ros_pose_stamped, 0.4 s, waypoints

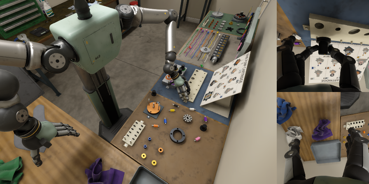R 324 -455 1264, 0 0 -100, 0 100 0, 126, tips 0 -75 145, 23 74 147, 0 74 147, -23 74 147. L 539 336 951, 68 18 -71, -24 97 2, 21, tips 0 21 145, 23 -78 145, 0 -17 146, -23 -89 140. Base. Camera 696 -380 1789, -42 46 -78, 79 62 -6
right_pose: {position: {x: 0.3245, y: -0.4554, z: 1.2644}, orientation: {x: 0.000, y: -1.000, z: -0.001, w: 0.001}}
right_gripper: {position: 0.1261}
right_thumb: {thumb_x: 0.0000, thumb_y: -0.0753, thumb_z: 0.1451}
right_index: {index_x: 0.0230, index_y: 0.0736, index_z: 0.1467}
right_middle: {middle_x: 0.0000, middle_y: 0.0736, middle_z: 0.1467}
right_ring: {ring_x: -0.0230, ring_y: 0.0736, ring_z: 0.1467}
left_pose: {position: {x: 0.5393, y: 0.3365, z: 0.9514}, orientation: {x: -0.106, y: 0.918, z: 0.054, w: 0.377}}
left_gripper: {position: 0.0207}
left_thumb: {thumb_x: 0.0000, thumb_y: 0.0209, thumb_z: 0.1445}
left_index: {index_x: 0.0230, index_y: -0.0779, index_z: 0.1448}
left_middle: {middle_x: 0.0000, middle_y: -0.0174, middle_z: 0.1463}
left_ring: {ring_x: -0.0230, ring_y: -0.0893, ring_z: 0.1398}
base: {forward: 0.0000, left: 0.0000, turn_left: 0.000}

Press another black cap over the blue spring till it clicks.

right_pose: {position: {x: 0.3247, y: -0.4555, z: 1.2642}, orientation: {x: 0.000, y: -1.000, z: -0.001, w: 0.001}}
left_pose: {position: {x: 0.5522, y: 0.3345, z: 0.9441}, orientation: {x: -0.108, y: 0.902, z: 0.062, w: 0.413}}
left_gripper: {position: 0.0060}
left_thumb: {thumb_x: 0.0000, thumb_y: 0.0128, thumb_z: 0.1420}
left_index: {index_x: 0.0230, index_y: -0.0780, index_z: 0.1448}
left_middle: {middle_x: 0.0000, middle_y: -0.0045, middle_z: 0.1414}
left_ring: {ring_x: -0.0230, ring_y: -0.0892, ring_z: 0.1401}
base: {forward: -0.0002, left: 0.0001, turn_left: 0.000}
